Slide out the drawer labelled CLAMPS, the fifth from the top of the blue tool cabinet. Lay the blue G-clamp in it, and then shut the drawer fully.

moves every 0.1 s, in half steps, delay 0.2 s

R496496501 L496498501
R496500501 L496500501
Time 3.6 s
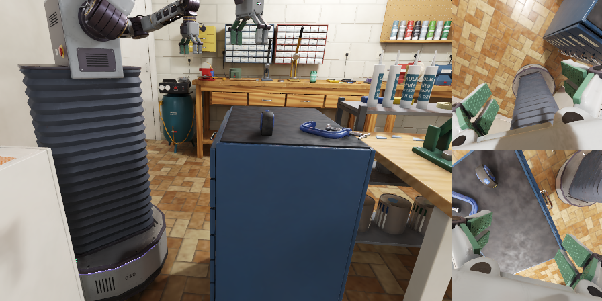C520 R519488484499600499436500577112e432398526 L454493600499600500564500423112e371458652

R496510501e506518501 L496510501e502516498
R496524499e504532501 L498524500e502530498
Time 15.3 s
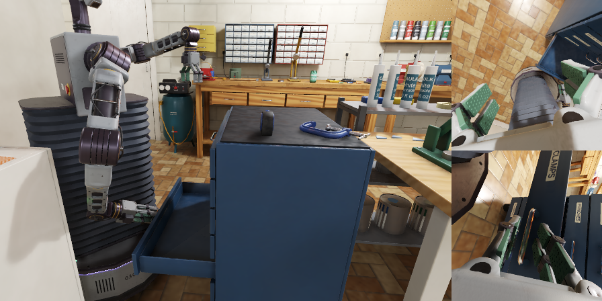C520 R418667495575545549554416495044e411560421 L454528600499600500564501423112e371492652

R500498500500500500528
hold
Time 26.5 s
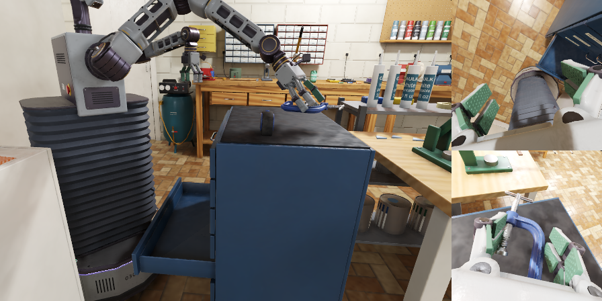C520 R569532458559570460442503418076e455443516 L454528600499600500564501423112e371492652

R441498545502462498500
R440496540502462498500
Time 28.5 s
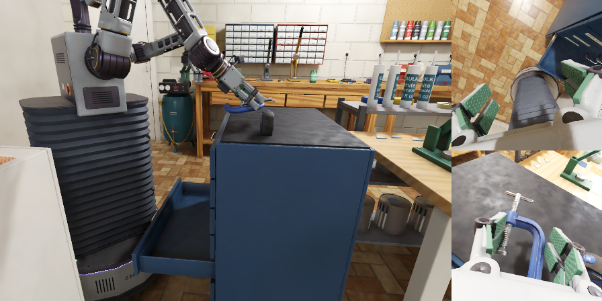C520 R522533472571565527532504406076e423418486 L454528600499600500564501423112e371492652

R406496454497462496500e554522537
R406502452497462496500e572530525
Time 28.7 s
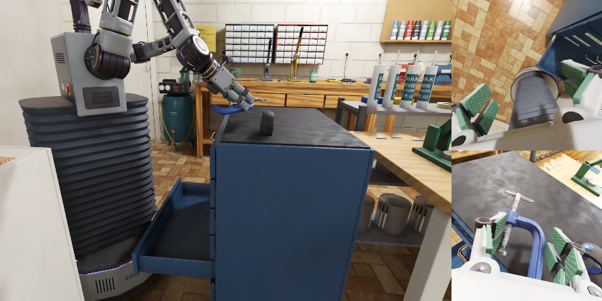C520 R512533469566565537546504411076e424419490 L454528600499600500564501423112e371492652

R410510454498464498500e585540511
R413520457498462498500e595552499
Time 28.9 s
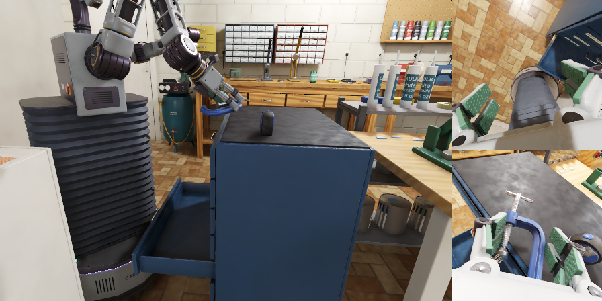C520 R501533464561564546559502419076e429421494 L454528600499600500564501423112e371492652

R413528461497462496500e587550474
R416540463495462497500e564538441
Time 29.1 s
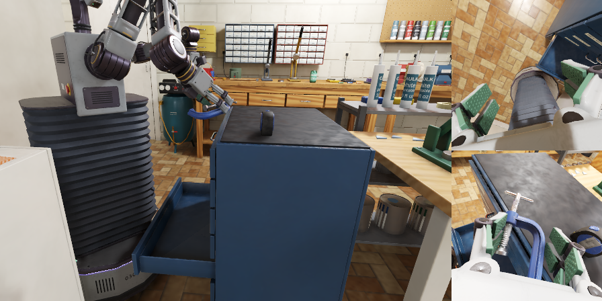C520 R492535459554565554569502428076e437425496 L454528600499600500564501423112e371492652

R421554468495462497500e549532424
R426570475496464499500e546540418
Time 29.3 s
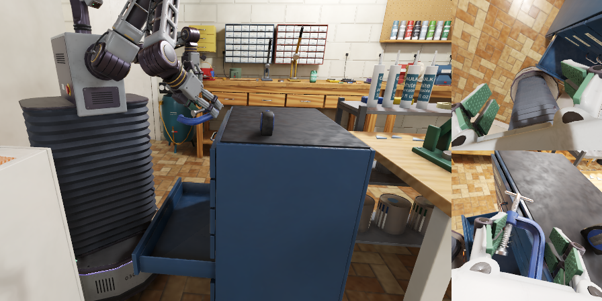C520 R483539455547565560579500439076e447430493 L454528600499600500564501423112e371492652

R436584483496468499500e544548421
R450594493496472499500e541552427
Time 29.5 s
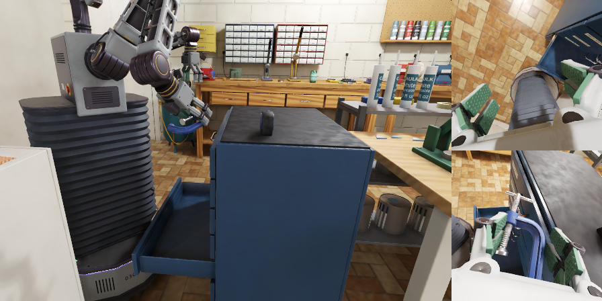C520 R474546452538565566587499451076e452433484 L454528600499600500564501423112e371492652

R462604501494478501500e538558432
R475604507494484501500e533558437
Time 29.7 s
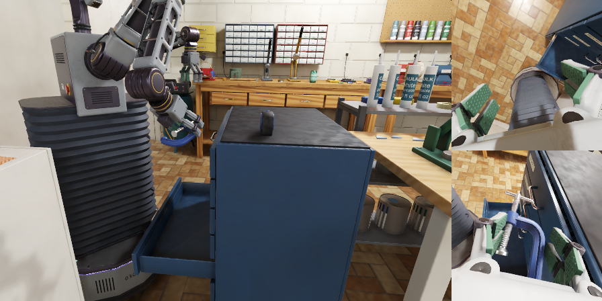C520 R468555451530565569592498461076e457438475 L454528600499600500564501423112e371492652

R482602512494488501500 L496496501
R489602516496492501500
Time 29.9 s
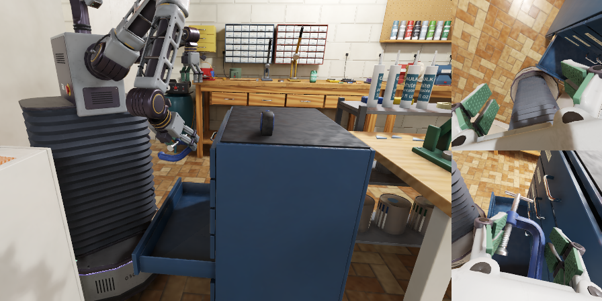C520 R465568451525566571595499468076e461444467 L454528600499600500564501423112e371492652

R493602518496496501500
R497600517494500501500
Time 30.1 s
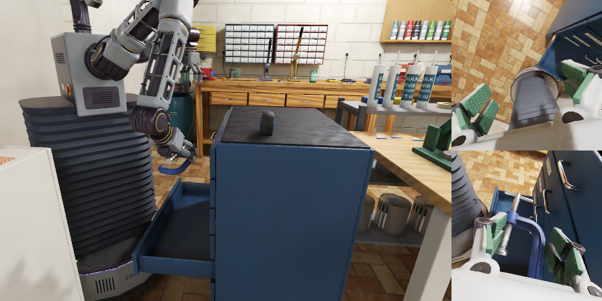C520 R463580453521567571596498473076e464451460 L454528600499600500564501423112e371492652

R497600519494502503500
R497600519494504503500e499570437
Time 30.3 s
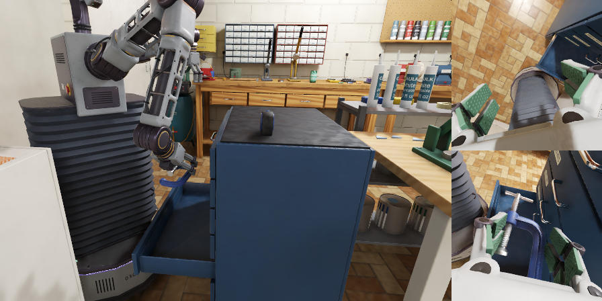C520 R463592455520568571597498474076e466459453 L454528600499600500564501423112e371492653

R497600519496508503500
R497600519496512503500
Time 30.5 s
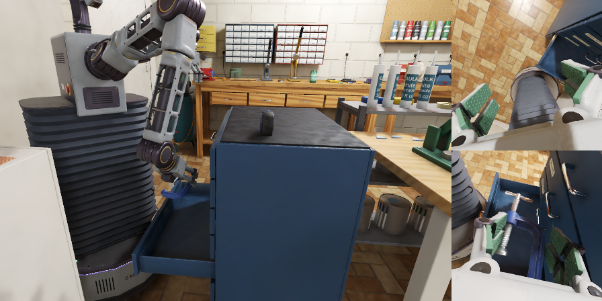C520 R463604457520569570596499473076e468467446 L454528600499600500564501423112e371492653

R499602514494514503500
R500602512494514501500
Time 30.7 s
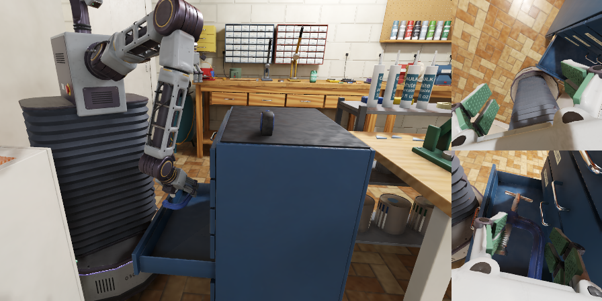C520 R463616459522569569595500470076e467475438 L454528600499600500564501423112e371492653

R499602508496512501500
R501600506
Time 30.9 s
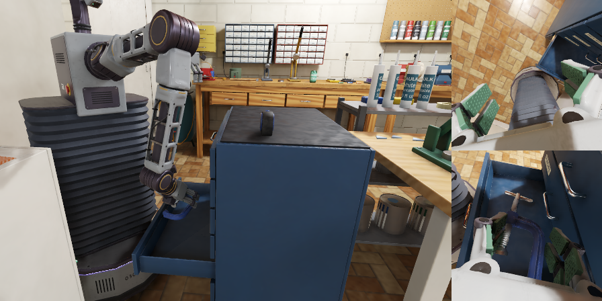C520 R463628461525571566594500465076e465485432 L454528600499600500564501423112e371492653

R503596504
R502590502
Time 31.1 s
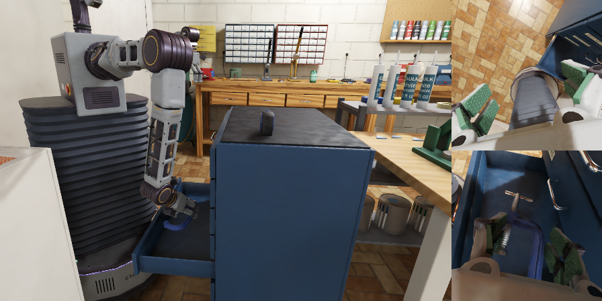C520 R463640462527571565592500461076e461497425 L454528600499600500564501423112e371492653

R502584500
R504568499
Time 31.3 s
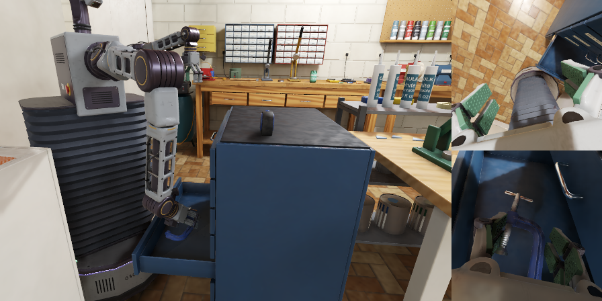C520 R464651462527571565592500462076e456507420 L454528600499600500564501423112e371492653

R502550498
R500532498
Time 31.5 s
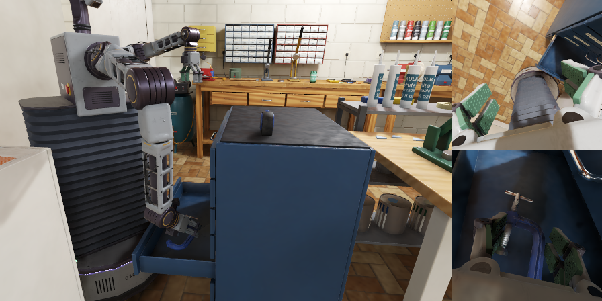C520 R465661462527571565592500462076e451518417 L454528600499600500564501423112e371492653

R498520498
R498512500
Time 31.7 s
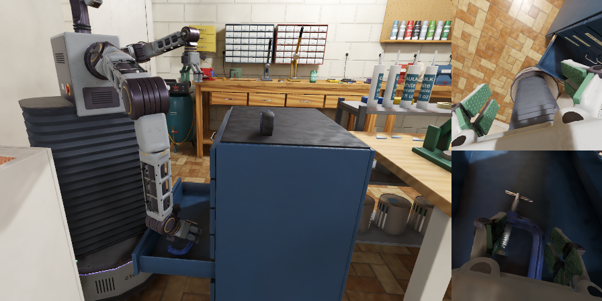C520 R465667462527571565592500461076e447524417 L454528600499600500564501423112e371492653

R498510500
R498506498500500500500
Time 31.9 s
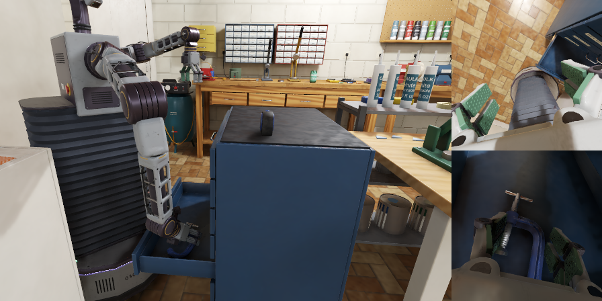C520 R465669462527571564592500461076e446527416 L454528600499600500564501423112e371492653

hold
hold
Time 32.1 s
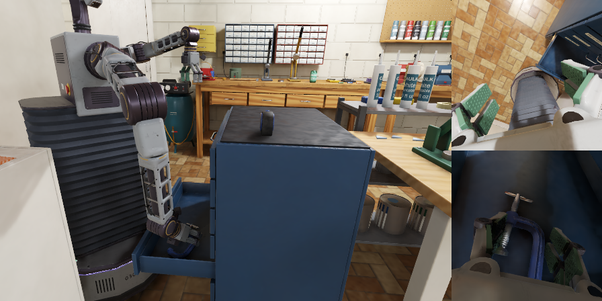C520 R465669462526572564592501461076e446528417 L454528600499600500564500423112e371492652

R500496498500500500500
hold
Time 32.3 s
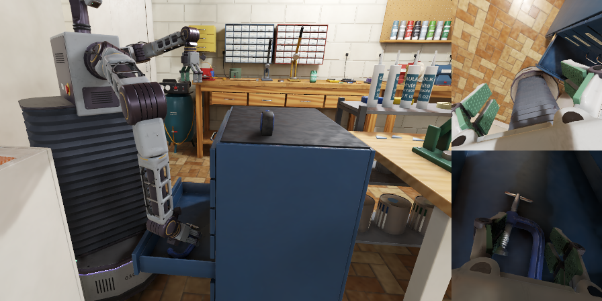C520 R465669462527572564592501461076e446528417 L454528600499600500564500423112e371492652

R498496500
hold
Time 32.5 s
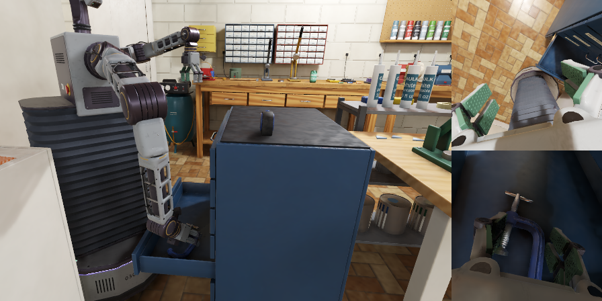C520 R465669462526572564592501461076e446528417 L454528600499600500564501423112e371492652

R498494500
hold
hold
